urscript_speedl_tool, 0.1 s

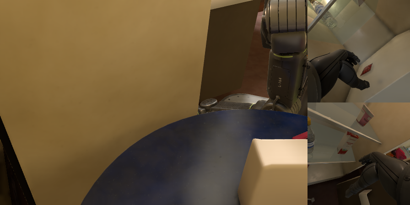R 73 331 1020, 0 100 0, -94 0 33, 81, tips 13 -10 103, 18 89 104, 3 90 105, -11 90 102, -24 88 86. L 41 857 861, -63 73 -26, 67 68 30, 61, tips 12 -3 104, 18 -76 105, 3 -76 105, -10 -76 102, -23 -77 91. Camera 1157, 0 64 77, 100 -1 0

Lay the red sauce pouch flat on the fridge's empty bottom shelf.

halt
